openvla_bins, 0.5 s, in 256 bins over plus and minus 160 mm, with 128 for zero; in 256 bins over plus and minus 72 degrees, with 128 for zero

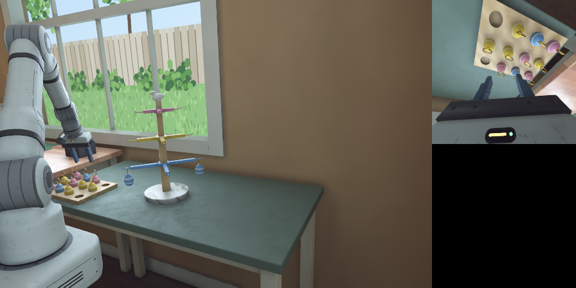R -558 64 1284, 7 84 54, -100 3 7, 52. Camera 487, -5 -97 -24

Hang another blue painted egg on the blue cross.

99 147 167 134 136 129 121
